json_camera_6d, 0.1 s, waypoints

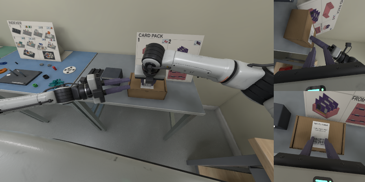R 63 -47 536, 5 24 97, 99 8 -7, 44. L -47 -37 452, 92 -20 35, 3 -82 -58, 30. Base. Camera 486, 0 -63 -78
{"right": {"position": [0.063, -0.047, 0.536], "rotation": [0.097, -0.968, 0.230, 0.994, 0.083, -0.068], "gripper": 0.044}, "left": {"position": [-0.047, -0.037, 0.452], "rotation": [-0.400, -0.540, 0.741, 0.035, -0.816, -0.577], "gripper": 0.030}, "base": [0.000, 0.000, 0.000]}

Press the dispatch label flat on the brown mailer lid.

{"right": {"position": [0.063, -0.043, 0.541], "rotation": [0.096, -0.966, 0.240, 0.994, 0.081, -0.068], "gripper": 0.044}, "left": {"position": [-0.047, -0.037, 0.453], "rotation": [-0.407, -0.533, 0.742, 0.027, -0.819, -0.573], "gripper": 0.030}, "base": [0.000, 0.000, 0.001]}
